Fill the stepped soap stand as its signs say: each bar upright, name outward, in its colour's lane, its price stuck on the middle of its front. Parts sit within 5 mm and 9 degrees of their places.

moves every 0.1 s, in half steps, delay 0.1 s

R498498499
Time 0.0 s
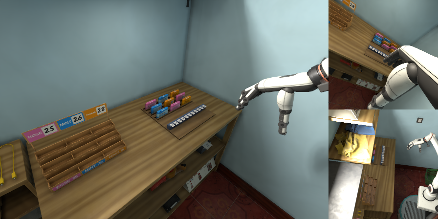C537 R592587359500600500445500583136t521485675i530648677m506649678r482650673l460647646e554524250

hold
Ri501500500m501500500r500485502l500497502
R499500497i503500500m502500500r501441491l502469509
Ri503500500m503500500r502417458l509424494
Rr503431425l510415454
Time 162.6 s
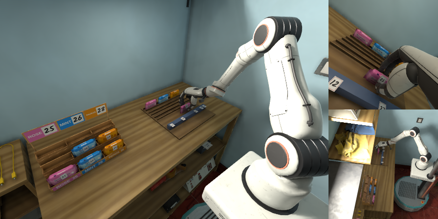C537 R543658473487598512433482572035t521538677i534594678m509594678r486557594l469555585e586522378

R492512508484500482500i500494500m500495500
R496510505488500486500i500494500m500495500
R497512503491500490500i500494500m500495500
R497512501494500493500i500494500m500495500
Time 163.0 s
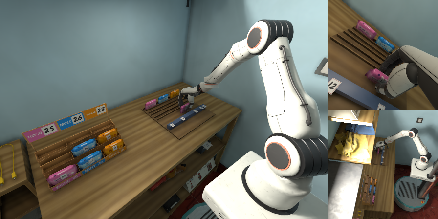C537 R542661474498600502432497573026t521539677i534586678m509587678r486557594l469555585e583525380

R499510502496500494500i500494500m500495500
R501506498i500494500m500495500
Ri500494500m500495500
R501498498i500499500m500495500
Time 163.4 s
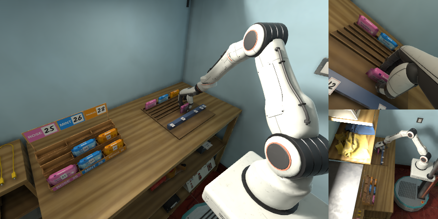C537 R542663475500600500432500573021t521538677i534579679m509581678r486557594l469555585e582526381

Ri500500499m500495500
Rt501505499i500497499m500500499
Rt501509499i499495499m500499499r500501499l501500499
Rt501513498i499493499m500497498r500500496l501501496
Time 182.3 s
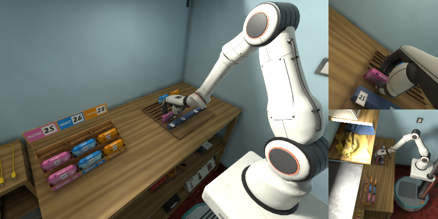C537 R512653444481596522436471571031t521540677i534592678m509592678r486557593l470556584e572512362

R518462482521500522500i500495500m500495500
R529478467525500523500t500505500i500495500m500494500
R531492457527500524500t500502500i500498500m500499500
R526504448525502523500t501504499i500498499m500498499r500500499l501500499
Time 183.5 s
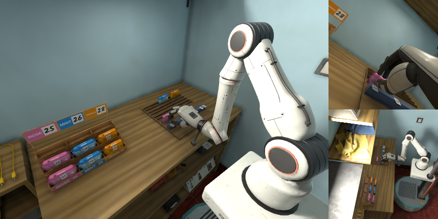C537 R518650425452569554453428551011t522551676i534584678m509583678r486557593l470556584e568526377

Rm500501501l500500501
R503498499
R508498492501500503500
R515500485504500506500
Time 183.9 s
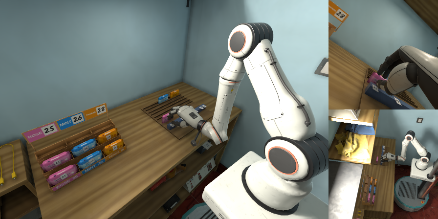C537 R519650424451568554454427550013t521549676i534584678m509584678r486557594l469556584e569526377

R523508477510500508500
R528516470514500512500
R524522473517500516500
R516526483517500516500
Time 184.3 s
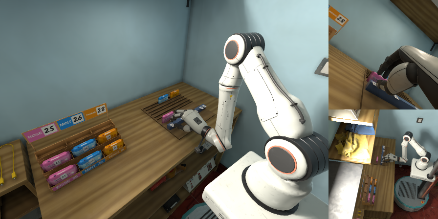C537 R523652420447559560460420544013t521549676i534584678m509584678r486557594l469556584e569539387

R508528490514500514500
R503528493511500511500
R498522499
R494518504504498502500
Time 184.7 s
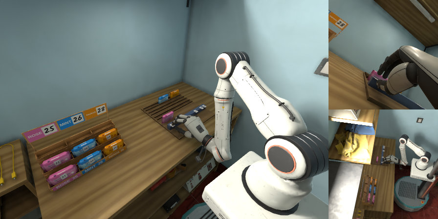C537 R524657419443551564466414537013t521549676i534584678m509584678r486557594l469556584e567553393

R492510508
R492504510500500500500
R492500508
hold
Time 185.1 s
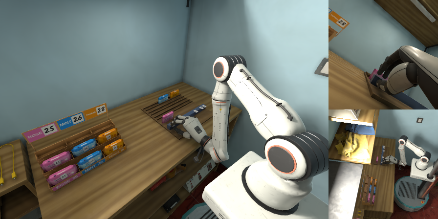C537 R522659421442550564466413537013t521549676i534584678m509584678r486557594l469556584e566555393

hold
Rt500501500i500499500m500498500
Rt500504500i500495500m500494500
hold
Rt500504500i500495500m500494500
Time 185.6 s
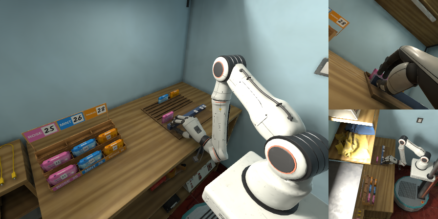C537 R522659421442550564466414537008t521551676i534581678m509580678r486557594l469556584e566555393

Rt500504500i500495500m500495500
Rt500504500i500495500m500499499
Rt500499500i500497500m500498499
Rt500503499i499499499m500496498r500500499
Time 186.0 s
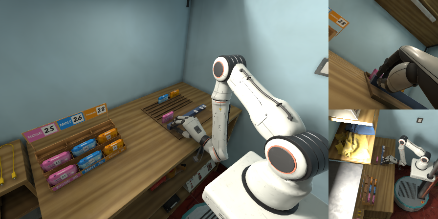C537 R522659421442550564466414537001t522554677i534576679m509577678r486557594l469556584e566555393

Rt500507497i499497498m500495498r500500496l501501497
Rt501510497i499496498m499494498l501501496
Rr500500496
Rr500500496l501501496
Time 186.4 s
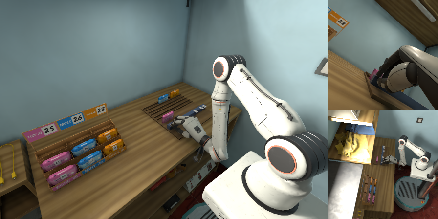C537 R522659421442550564466413536000t522555676i534576678m509576678r486557590l470556581e566555393

R500492500m500494497r500500496
R500480500498500499500r500501496l501501497
R500472500497500497500r500501496l500501497
R501470503497502497500t500506498m499496498
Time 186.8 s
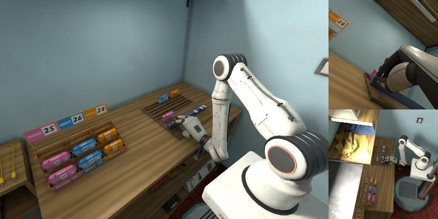C537 R521656421442551564465414537000t522557676i534575678m509575678r486558585l470558577e567550392

R493462521496502498500t500502499i500499499m500499499r500499500l500499500
R485452541495500496500t500499500i500501500m500501500r500499502l500499502
R481454551t500498500m500502500
R483464547495500496500t500498500i500502500m500502500l501500501
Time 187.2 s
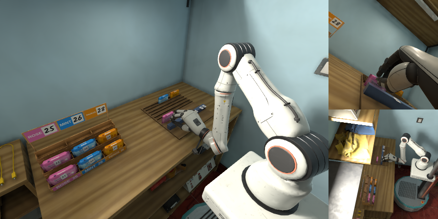C537 R519648427444554563463416540000t522556676i534576678m509575678r486557585l469557577e568537385

R483470551495500496500t500497500i500503500m500503500
R482474553495500496500t500495500i500505500m500505500r500500501l501500501
R484480550497500497500t500487500i500510500m500512500r500500503l500500502
R486484540497500497500t500480500i500515500m500516500l500499505
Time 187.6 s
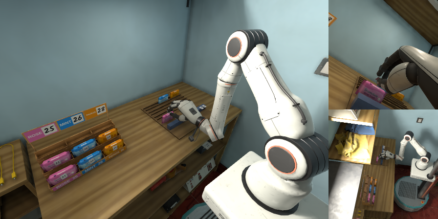C537 R515643439445558561461418543008t521552676i534580678m509580678r486557586l470557578e570529380

R492490525t500480500r500500503l501498504
R499494508t500485500r500500503l501498504
R502498501t500492500r500500503l500500502
Ri500501500r499500503l500500502
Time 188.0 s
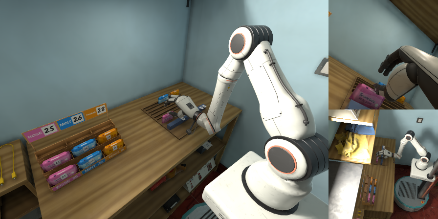C537 R513641443446559560460419543044t521529676i534594678m509595678r486556591l470555583e571528379

Rt500500501
Rt500503501r500501502
Rt500505501
R501508498497500497500t500506500
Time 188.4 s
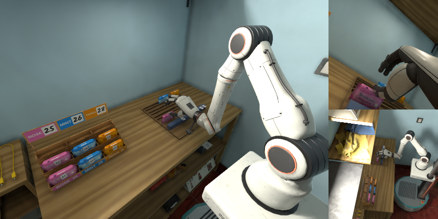C537 R513642444446559560460419543044t521530677i534595678m509595678r486557594l470555585e570528379

R501520498492500492500t500505500
R499522497489500489500t500504500
R501520498486500488500t500503500
R501516498483500484500t500503500
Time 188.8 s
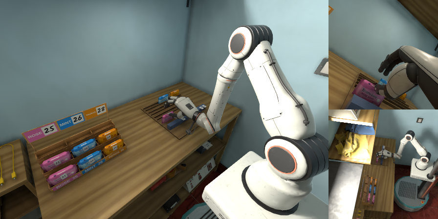C537 R513646443450566556455425548038t522535677i534595678m509595678r486557594l470555585e570526378

R500514500481500483500
R497512501478500480500
R497512503475500477500
R493512506471500475500t499500500
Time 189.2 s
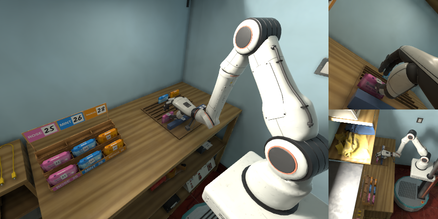C537 R513651443461582543445442560036t522538677i534595678m509595678r486557594l470555585e571519371

R492512508470500474500t499499500
R492512510468500472500
R492512510469500470500
R492512510473500471500t500499500
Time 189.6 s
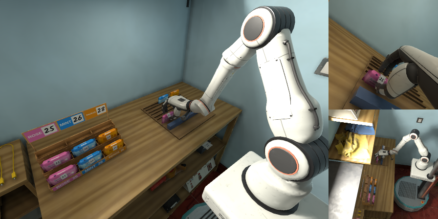C537 R511656444479595522435470570037t521537677i534595678m509595678r486557594l470555585e571514365

R492512508476500475500
R493514506478500480500t500501500i500497500m500495500
R495512507483500484500
R497510507488500486500i500497500m500495500
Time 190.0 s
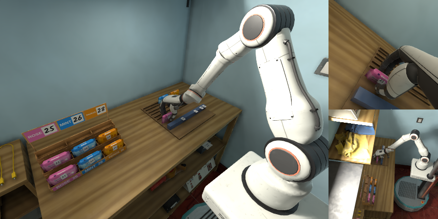C537 R510659445493600506432491573035t521537677i534593678m509592678r486557594l470555585e569516365

R500510506493500491500i500496500m500495500
R501510503496500494500m500495500
R500508500497500497500i500496500m500495500
R500504500i500496500m500495500
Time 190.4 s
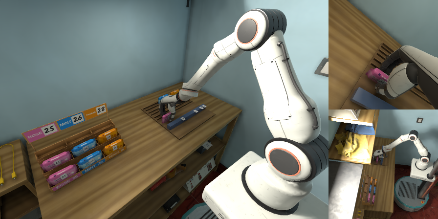C537 R510662446500600501432499573029t521537677i534589678m509586678r486557594l470555585e567518367

Ri500496500m500495500
R502498501500500500500i500496500m500495500
Ri500496500m500495500
R501498498i500496500m500495500
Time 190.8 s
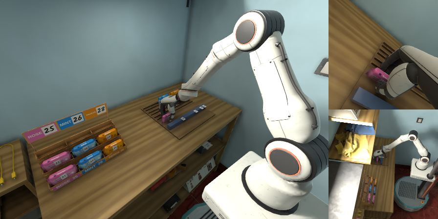C537 R510662446500600500432500573023t521538677i534584678m509580678r486557594l470555585e567518367

Ri500496500m500499500
Ri500496501
Ri500496500
Ri500494500
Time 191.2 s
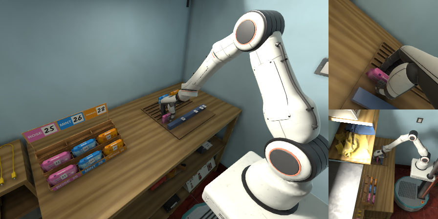C537 R510662446500600500432500573021t521537677i534579679m509578678r486557594l470555585e567518367

Rt501507499i499498499m500498499
Rt501511498i499498498m500496498r500500498l500501498
Rt501515497i499497498m500495498r500500496l501500496
Ri499494498m499495498r500500496l501501496
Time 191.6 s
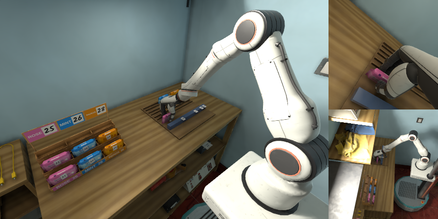C537 R510663446500600500432500573018t521539677i534579678m509578678r486557592l470556583e567518367

R501500498t501512498r500500496l501501496
R501502498r500500496l501501496
R503504499t501510498i499495498l500500498
R503506499t500504499i499498499m500498499r500500501l500500501
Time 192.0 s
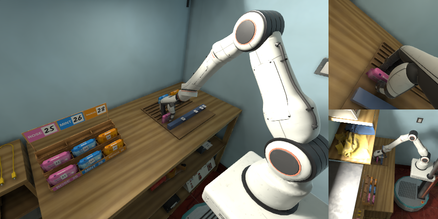C537 R510663446500600500432500573018t521539677i534578678m509578678r486557587l470557578e567518367

Rt500500499i500501500m500501500
Rt500499500i500502500m500502500r500500502l500500502
Rt500498500i500502500m500502500r500500501
R507492494t500498500i500503500m500502500
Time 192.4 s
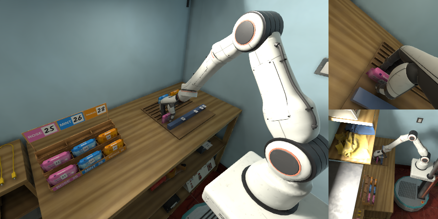C537 R510663446500600500432500573020t521538677i534580678m509580678r487557589l470557580e567518367

R510480491501500503500t500495500i500505500m500505500r500500501
R510474491504500506500t500497500i500511500m500511500r500500502l500500502
R508480492506498507500t501500500i500509500r499500503
R507488494507498509500t501504500r499500503l500500502
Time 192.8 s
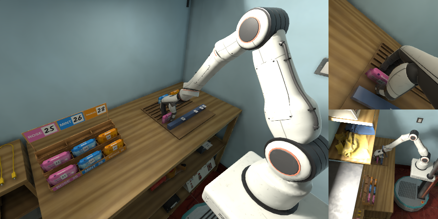C537 R511660445498600502432497573033t521534677i534589678m509588678r487557591l469556581e569515365

R507492494511498511500t500505500l500500502
R506492492514500514500t500505500l501499502
R506492492516504518500r500500501
R508496492520506519500t500502500
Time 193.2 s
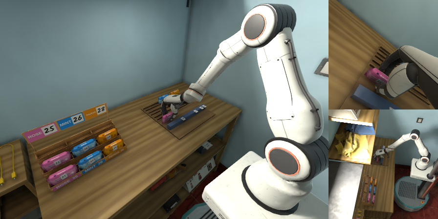C537 R512657444488599511432484572031t521540677i534592678m509591678r486557593l470556584e571514364

R508500492523506523500
R509502493524504521500
R509500495520498515500
R504500495513496510500
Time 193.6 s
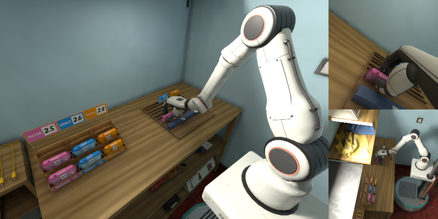C537 R513657444475593528439462569029t521541677i534592678m509591678r486557594l470556584e571516367

hold
hold
hold
Rt500501500i500499500m500498500
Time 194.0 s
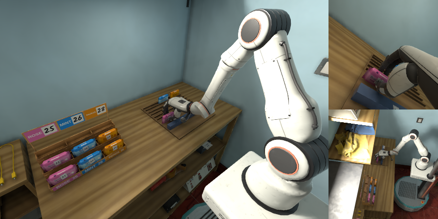C537 R513657444472591531439458567029t521541677i534592678m509591678r486557594l470556584e571517368

Rt500505500i500495500m500495500
Rm500495500
Rt500505500i500495500m500494500
Rt500502499i499499499m500499499
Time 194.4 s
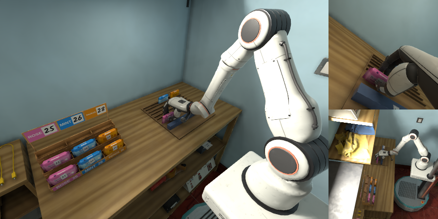C537 R513657444472591531439458567022t521544677i534588678m509587679r486557594l470556584e571517368

Rt500506498i499498499m500498498r500500498l500500498
Rt501510497i499497499m500497498r500500496l501500496
R504484495499500497500r500500496
R506464490497502497500i500496499m500496499r500500496l501501496
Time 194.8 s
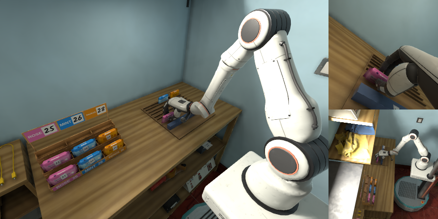C537 R513656444473591531439459567020t522546676i533587678m509586677r486557590l470556581e571516367

R493452475497504497500i500495499r500500496l501501496
R473456456r500501496
R441458434500500500500t500509498i499496499m500496499r500501496l500501497
R415462417501498503500r500501496l500501497
